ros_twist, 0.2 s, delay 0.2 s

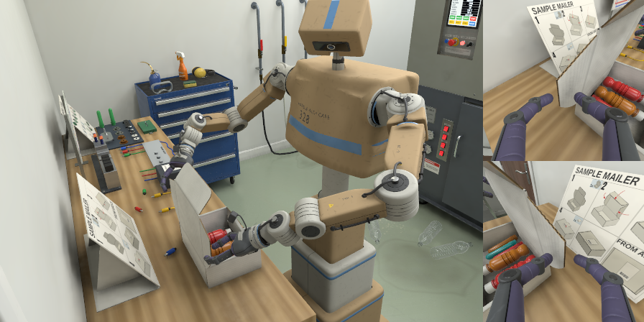R 560 -243 188, 65 58 -50, 66 -75 0, 32, tips 0 -25 146, 0 24 147. L 590 144 187, 55 -67 -50, -77 -64 0, 32, tips 0 25 146, 0 -24 147. Base. Camera 884 895 865, -42 -78 -45, -86 51 -7

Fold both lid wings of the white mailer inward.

right_twist: {linear: {x: 0.001, y: 0.004, z: 0.000}, angular: {x: 0.00, y: 0.00, z: 0.00}}
right_gripper: {position: 0.032}
right_thumb: {thumb_x: 0.000, thumb_y: 0.000, thumb_z: 0.000}
right_index: {index_x: 0.000, index_y: 0.000, index_z: 0.000}
left_twist: {linear: {x: -0.001, y: -0.005, z: 0.000}, angular: {x: 0.00, y: 0.00, z: 0.00}}
left_gripper: {position: 0.032}
left_thumb: {thumb_x: 0.000, thumb_y: 0.000, thumb_z: 0.000}
left_index: {index_x: 0.000, index_y: 0.000, index_z: 0.000}
cmd_vel: {linear: {x: 0.000, y: 0.000}, angular: {z: 0.00}}
